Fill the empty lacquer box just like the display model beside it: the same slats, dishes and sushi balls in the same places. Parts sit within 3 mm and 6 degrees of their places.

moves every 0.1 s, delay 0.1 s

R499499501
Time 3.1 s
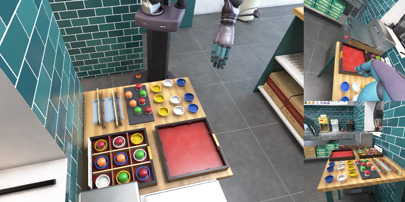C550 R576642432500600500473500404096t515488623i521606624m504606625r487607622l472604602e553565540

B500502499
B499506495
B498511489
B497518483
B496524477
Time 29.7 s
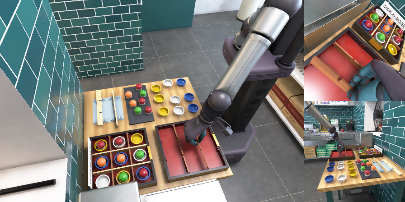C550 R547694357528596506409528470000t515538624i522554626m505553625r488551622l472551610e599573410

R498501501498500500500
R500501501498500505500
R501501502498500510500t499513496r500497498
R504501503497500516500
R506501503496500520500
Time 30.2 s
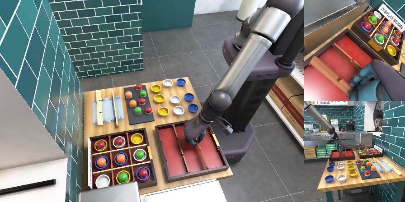C550 R546695357522597503408522469001t515538624i522554626m505553625r488551621l472551610e600573410

R507501503496500519500
R507501503497500517500
R505502502497500515500
R505501502497500513500t500515495m500499500
R503500502498500509500
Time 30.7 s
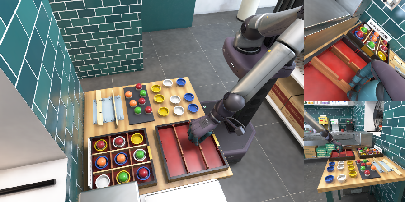C550 R548696357498600498405497468001t515538625i522553626m505553625r487551621l472551610e624580402

R502499501
hold
R500499501500500501500
hold
hold
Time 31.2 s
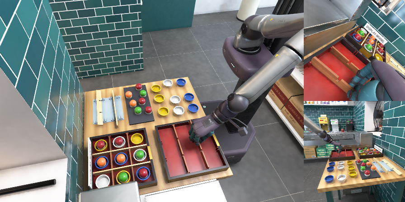C550 R548696358492600497406491468000t515538625i522554626m505553625r487551621l472551610e633584400

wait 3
R500500501
hold
hold
R499505501
R499509501
R500512501
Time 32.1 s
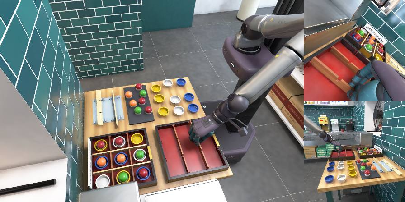C550 R548697358492600497406491468001t515538625i522554626m505553625r487551621l472551610e633585400

R500510501
R500507501
hold
hold
Rt500511497i499494498m500499499r500499500
Rt500504499i500498499
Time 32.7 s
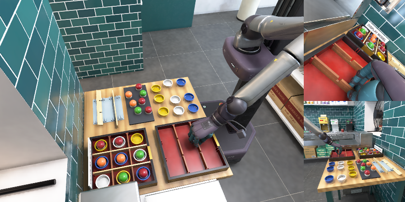C550 R548700358492600497406491468001t515537625i522554626m505553625r487551621l472551610e633588398

Rt500499500i500501500m500501500r500501500l500501500
Rt500497500i500503500m500503501r500503500l500504500
Rt500495500i500505500m500506501r500505500l500505500
Rt500491499i500510500m500510500r500512500l500515500
Rt500494500i500508500r500509500l500512500
Rt500498500i499504500r500507501
hold
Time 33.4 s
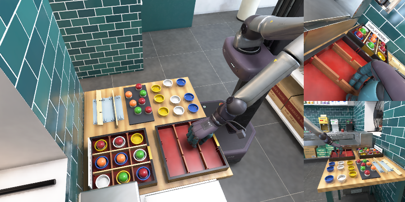C550 R548700358492600497406491468019t515529625i522563626m505562625r487561621l472564610e633588398

hold
R500496501
R499483501m499500500
R494469504
R478468512500501500500
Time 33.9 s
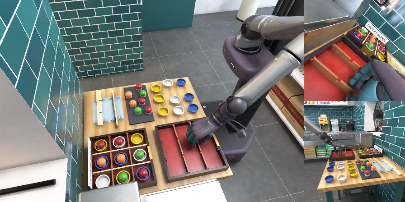C550 R548697357492600497406491468019t515530625i521564626m504564625r487564622l472566610e633587398

R460478522500502499500
R446490529
R440496532500502498500t500501500i500499500m500499500l500499500
R440498533
R440498532501502498500
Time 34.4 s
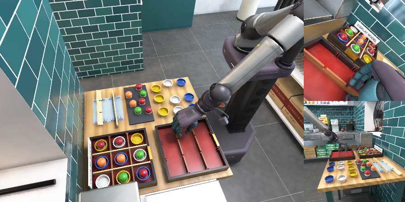C550 R529690367493600497405492470018t515530625i521563626m504564625r487564622l472565610e618578403

R441499533
R440499532500502498500
R440499533500502499500
R440499533500502499500
R441499533500502499500
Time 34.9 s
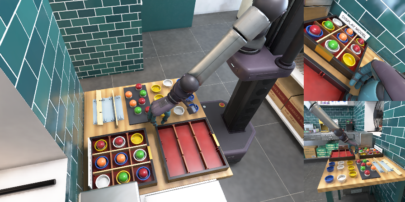C550 R504690380495600498404495473017t515531625i521563626m504563625r487564622l472565610e590575412

R441499533500502498500
R440498533500502498500
R440498533
R441498533500502499500
R441499533500502499500
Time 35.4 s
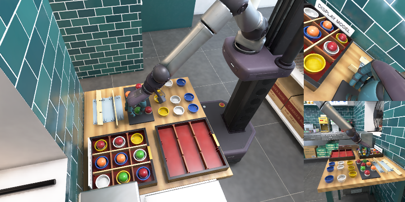C550 R478691393498600499403498475017t515531625i521563626m504563625r487564622l472565610e567578427

R442499532500502499500
R445502530500502499500
R456506525
R468510519
R483509511
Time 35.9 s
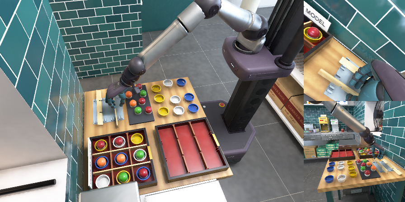C550 R456692405500600500403500478017t515531625i521563626m504563625r487564622l472565610e550588442

R493505505500500500500
hold
hold
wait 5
R502498501
hold
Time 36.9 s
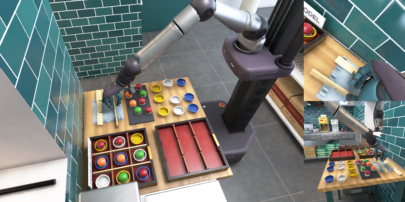C550 R452694407500600500403500478017t515531625i521563626m504563625r487564622l472565610e547592444

hold
hold
hold
R500508500500497500500
R500516500500495500500t500502500i500499500r500497500l501498500
R500521500t500506498i500497499m500499499
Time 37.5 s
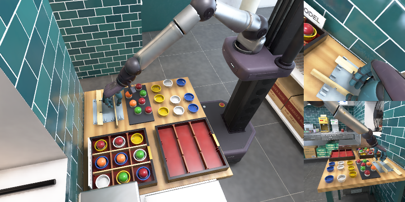C550 R453694407500600500403500477017t515531625i521563626m504563625r487564622l472565610e547592444

R500519501499497500500t500506500i500495500m500495500r500495500l500494500
R501514501499496500500i500495500r500494500l500494500
R501508501500494501500t500503500i500496500m500496500r500494500l500494500
Rt500505500i500495500m500495500r500494500l500494500
R500500501i500495500m500495500r500495500
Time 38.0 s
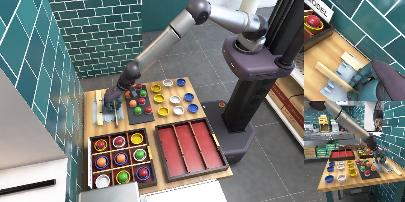C550 R453702407500600500405500470006t515537625i521557625m504558625r487556622l472558610e543597447

Rt500499500i501500500m500495500
Rt500503499i500497499m501500500r500496499l500497499
Rt500510497i500495498m500500499
Rt501516495i499492498m500499499r500498500
R501495501t501518494i499491497m500497499r501498499
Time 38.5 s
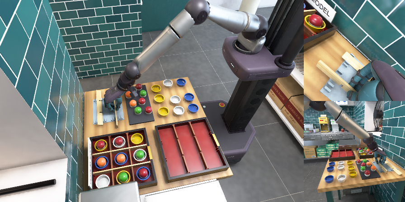C550 R452702407500600500405500468002t515538625i521555626m504554625r487551622l472552609e543597448

R501489501t501516494i499490496r501497499
R501479501m501497498
R501470501
R501471501
R501480501
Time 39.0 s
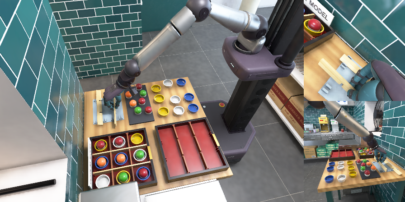C550 R452697407500600500405500468000t516540624i521556626m504554625r487551622l472551609e544594448

hold
hold
hold
R509490497500504498500
R519483492500509497500
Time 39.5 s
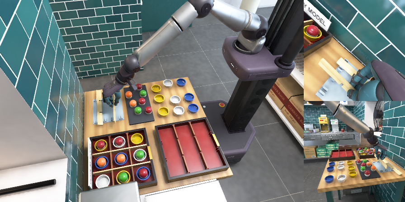C550 R452692407500600500405500468000t516540624i521556626m505554624r487551622l472551609e545591449

R530481485500515496500e525478469
R536487482500519496500
R538493482500521495500
R538496482500522495500
R539498482500522495500
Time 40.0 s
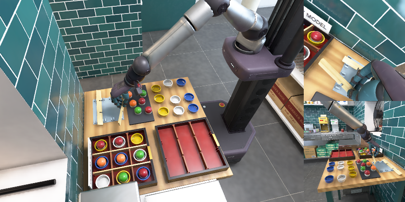C550 R465687400506600499401506491000t516540624i521556626m505554624r487551622l472551609e555584437

R539498482500522495500
R540499482500522495500
R539499482499522495500
R539499481499521495500
R539499481498521495500
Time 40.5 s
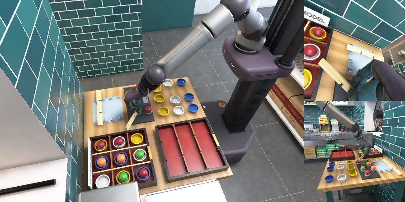C550 R482686392512599495404513523000t516540624i521556626m505554624r487551622l472551609e568581423

R540499482498521495500
R540499482498522495500
R540499482497521495500
R540500482497521495500
R540500483497521496500
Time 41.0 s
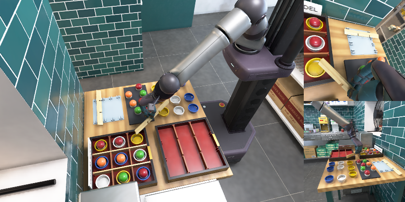C550 R498686384516598487416521551000t516540624i521556626m505554624r487551622l472551609e578580415

R541500482497522496500
R540499482496522496500
R540499482496521496500
R540499483496521496500
R541500482496521497500
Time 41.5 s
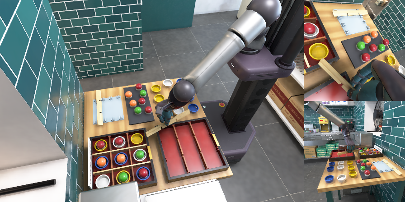C550 R515687375516596477438528573000t516540624i521556626m505554624r487551622l472551609e587579410

R541501482495522497500
R540503483495521498500
R534508486496516498500
R526512489498510499500
R515510494499505499500
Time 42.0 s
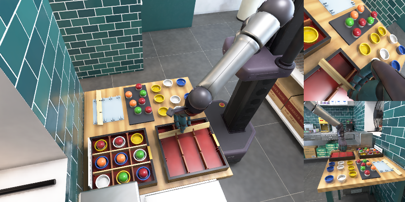C550 R531688368511594467462535586000t516540624i521556626m505554624r487551622l472551609e595578407

hold
hold
R501500501t500514495m499498500r501497498
hold
hold
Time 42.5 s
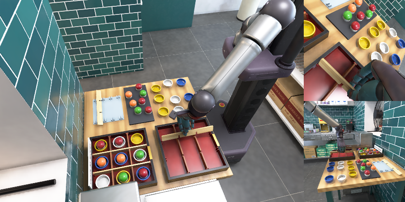C550 R533691366510594466465535587000t516540624i521556626m504554625r488550622l472551609e596580406

R501502500500500501500
R500505500r500499499
R500507500
R500508501
R499505501500500501500
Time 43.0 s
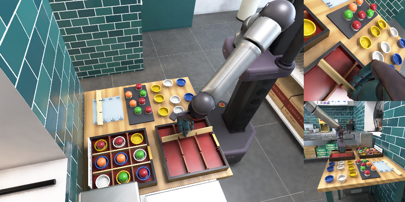C550 R533693366510594466464535587000t516540624i521556626m503554625r487551621l472551609e596581405

R499503501
R499502500500500502500
R500502501499500503500
R501502502
R501501503500500502500
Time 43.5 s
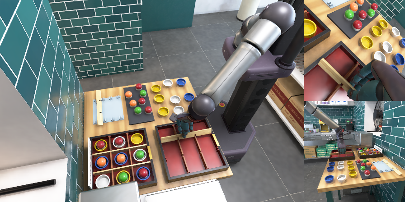C550 R533694366508594466463534586000t516540624i521556626m503554625r487551621l472551609e596582404

R501501503504500502500
R502501501509500502500t499514495m501497498r500499500
R502501498515500503500
R503501496520500504500
R503501495520500504500
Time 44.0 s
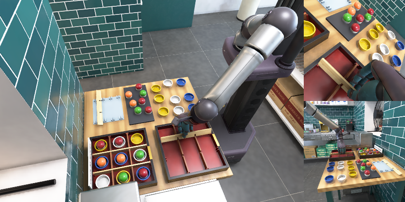C550 R533695366504597476462524590000t516540625i521556626m504554625r487551622l472551609e598585402

R503502495517500504500
R502503496514500503500
R502503497513500503500
R502502498
R501501499505500501500
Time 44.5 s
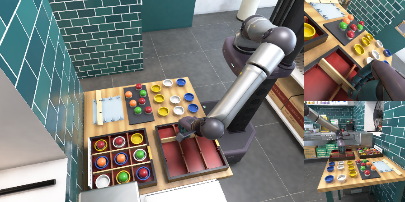C550 R533696365499600499462500592000t516540625i521556626m504554625r487551622l472551609e601597395

R501499501
hold
hold
R500504501
R500508501
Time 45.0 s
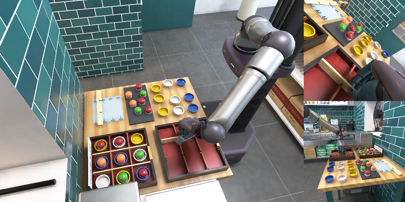C550 R533696365499600502462498592000t516540625i521556626m504554625r487551622l472551609e601600394

R500511501
R500510501
hold
hold
hold
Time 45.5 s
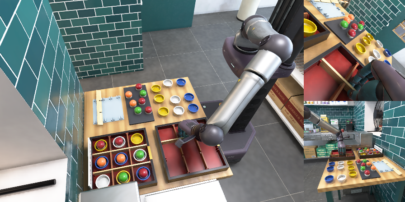C550 R533700364499600502462498592000t515540625i521556626m504554625r487551622l472551609e600602393

Rt500511496i500492497m500498499
Rt500504499i500497499m500499500
Rt500499500i500501500m500501500r500501500l500501500
Rt500497500i500503500m500504500r500504500l500504500
R501500501t500495500i500505500m500506500r500506500l499506500
Rt499491499i500509499m500508500r500508499l500510500
Ri500506500r500509500l500509500
R501499501t500496500i500503500m500504501r500508500l500508500
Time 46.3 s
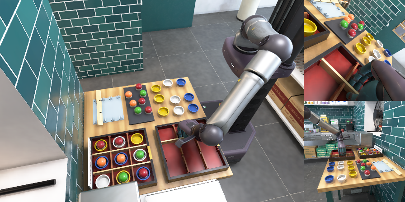C550 R533700365499600502462498592015t515532624i521563625m504561625r487558621l472560609e600602393

R500497501l501505500
R498485502
R493473505500498500500t500495500i500505500m500506500r500506500l501506500
R478473512500493500500t500483500i500517500m500515500r500515500l499517501
R462484520500486500500t500483500i500517500m500515500r500514501l500515500
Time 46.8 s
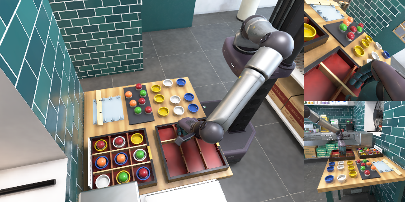C550 R532695365499600502461498592025t515526625i521567626m504567626r487568621l473569609e600600394

R449495526500481500500m500512500r500512500
R445498528499478500500l501505500
R445499528499477500500l500503500
R445498528499476500500m500501500
R445499527500476500500
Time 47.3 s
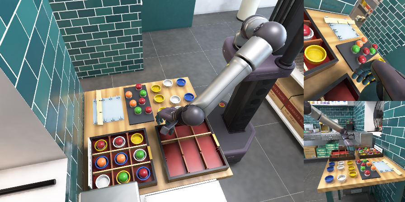C550 R510693375499600501437499577055t515511625i521582626m504582626r487583621l473585609e593595398

R445499528500476500500
R445499528499477501500
R445499528499477501500
R445499527499477501500
R445499527499476500500
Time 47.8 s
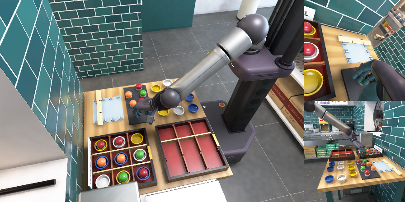C550 R487693386499600501414499551056t515511625i521582626m504582626r487583621l472585609e581592405

R444499527499476500500
R444499528499476500500
R445499528499477500500
R445499527499477500500
R445499527499477501500
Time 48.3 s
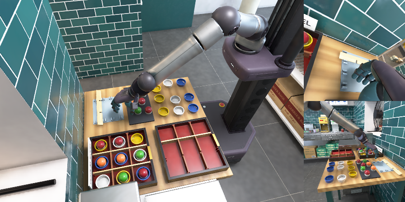C550 R463693397500600500402500519056t515511625i521582626m504582626r487583621l472585609e563592419

R444499527499476501500
R445501527499477501500
R447502526499478500500
R457508523499483500500
R468512518499489500500
